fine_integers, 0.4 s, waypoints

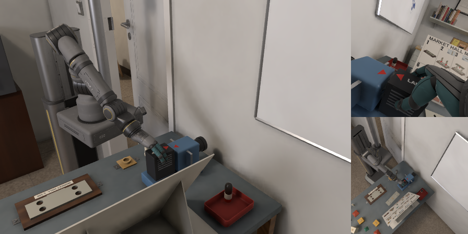R 532 -41 115, 26 36 -89, 95 -25 18, 54, tips 13 6 105, 18 72 105, 3 72 105. Base. Camera 1150 -589 700, -62 63 -47, 72 69 -3
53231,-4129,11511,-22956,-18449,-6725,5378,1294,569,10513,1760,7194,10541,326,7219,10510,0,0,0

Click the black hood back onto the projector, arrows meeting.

53188,-4127,10721,-22967,-18443,-6706,3784,1649,5356,8860,1696,4189,9886,399,5614,10154,11,-3,1
